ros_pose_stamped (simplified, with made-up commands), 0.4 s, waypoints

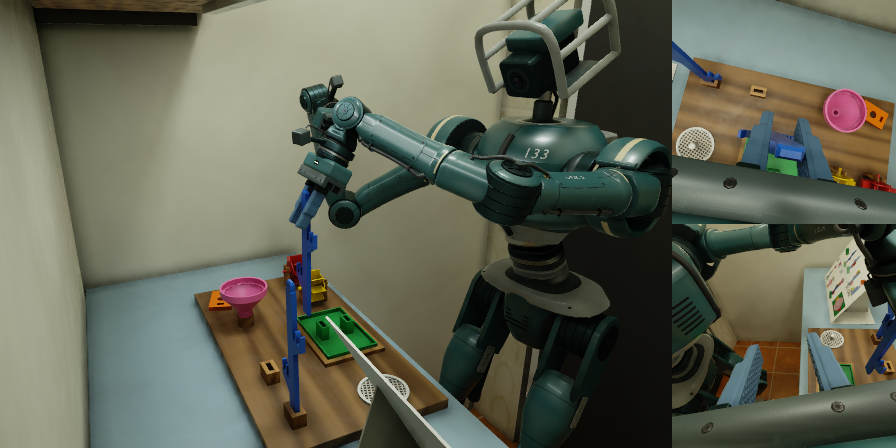R 332 -228 396, 0 91 -41, 99 5 13, 46. L 559 -112 298, 51 -8 -85, -15 -99 0, 23. Base. Camera 995 648 588, -53 -78 -32, -83 56 0
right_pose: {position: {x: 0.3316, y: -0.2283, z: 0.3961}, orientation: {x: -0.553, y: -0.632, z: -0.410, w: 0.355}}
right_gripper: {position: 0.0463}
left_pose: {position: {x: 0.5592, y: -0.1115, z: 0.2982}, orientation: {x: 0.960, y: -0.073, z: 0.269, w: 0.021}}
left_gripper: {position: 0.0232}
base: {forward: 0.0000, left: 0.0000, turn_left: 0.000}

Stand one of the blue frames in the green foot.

right_pose: {position: {x: 0.3319, y: -0.2285, z: 0.3960}, orientation: {x: -0.553, y: -0.632, z: -0.410, w: 0.356}}
left_pose: {position: {x: 0.5149, y: -0.1283, z: 0.2959}, orientation: {x: 0.962, y: -0.068, z: 0.264, w: 0.019}}
left_gripper: {position: 0.0000}
base: {forward: -0.0001, left: -0.0001, turn_left: 0.000}
